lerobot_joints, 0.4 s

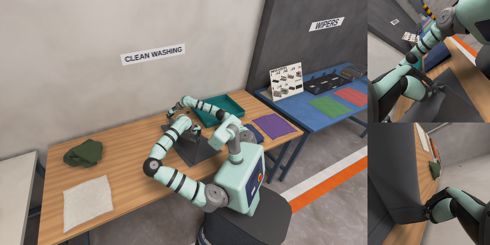R joints 88 56 -45 60 111 -65 -37, 765 -245 116, 44 -6 -90, 42 90 14, 0, tips 14 39 102, 18 50 105, 4 48 104. L joints 125 49 -66 106 145 -75 9, 393 -61 242, 0 0 -100, 17 98 0, 0, tips 14 -36 102, 18 -48 105, 1 -45 104. Torso joints 116. Base. Camera -30 634 1064, 45 -61 -65, -81 -59 -2
{"right_j1.pos": 88.2, "right_j2.pos": 56.1, "right_j3.pos": -45.4, "right_j4.pos": 60.5, "right_j5.pos": 111.1, "right_j6.pos": -65.2, "right_j7.pos": -37.1, "right_grip.pos": 0, "right_thumb_x.pos": 14.0, "right_thumb_y.pos": 39.1, "right_thumb_z.pos": 101.6, "right_index_x.pos": 17.6, "right_index_y.pos": 50.3, "right_index_z.pos": 104.9, "right_middle_x.pos": 4.1, "right_middle_y.pos": 48.0, "right_middle_z.pos": 103.7, "left_j1.pos": 125.3, "left_j2.pos": 49.2, "left_j3.pos": -65.8, "left_j4.pos": 106.4, "left_j5.pos": 144.9, "left_j6.pos": -74.6, "left_j7.pos": 9.3, "left_grip.pos": 0, "left_thumb_x.pos": 13.9, "left_thumb_y.pos": -36.0, "left_thumb_z.pos": 102.4, "left_index_x.pos": 17.9, "left_index_y.pos": -47.8, "left_index_z.pos": 105.2, "left_middle_x.pos": 0.8, "left_middle_y.pos": -45.1, "left_middle_z.pos": 103.5, "t1.pos": 115.9, "forward.pos": 0.0, "left.pos": 0.0, "turn_left.pos": 0.0}

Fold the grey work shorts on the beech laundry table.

{"right_j1.pos": 85.6, "right_j2.pos": 55.8, "right_j3.pos": -43.2, "right_j4.pos": 59.1, "right_j5.pos": 112.9, "right_j6.pos": -63.7, "right_j7.pos": -41.7, "right_grip.pos": 0, "right_thumb_x.pos": 18.9, "right_thumb_y.pos": 68.5, "right_thumb_z.pos": 81.4, "right_index_x.pos": 16.3, "right_index_y.pos": 24.8, "right_index_z.pos": 91.2, "right_middle_x.pos": 3.7, "right_middle_y.pos": 37.6, "right_middle_z.pos": 98.0, "left_j1.pos": 126.2, "left_j2.pos": 41.7, "left_j3.pos": -67.9, "left_j4.pos": 103.8, "left_j5.pos": 141.6, "left_j6.pos": -73.8, "left_j7.pos": 9.9, "left_grip.pos": 0, "left_thumb_x.pos": 18.7, "left_thumb_y.pos": -68.6, "left_thumb_z.pos": 80.4, "left_index_x.pos": 15.7, "left_index_y.pos": -21.3, "left_index_z.pos": 90.0, "left_middle_x.pos": 3.8, "left_middle_y.pos": -34.7, "left_middle_z.pos": 97.8, "t1.pos": 115.9, "forward.pos": 0.0, "left.pos": 0.0, "turn_left.pos": 0.0}
